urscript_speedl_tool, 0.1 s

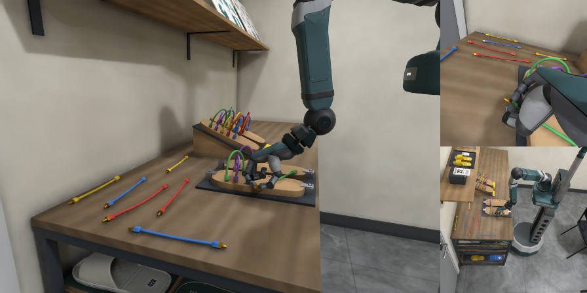R 97 273 629, -25 89 -38, -82 1 58, 2, tips 19 34 107, 18 56 109, 6 45 63. Base. Camera 307, 0 25 97, 100 -1 0

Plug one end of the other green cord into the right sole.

speedl(in_tool([-0.007, 0.003, 0.028, -0.03, 0.03, -0.03]), a=5)
rq_move(254)
set_thumb([0.000, 0.000, 0.000])
set_index([0.000, 0.000, 0.000])
set_middle([0.000, 0.000, 0.000])
set_base([0.000, 0.000, 0.00])
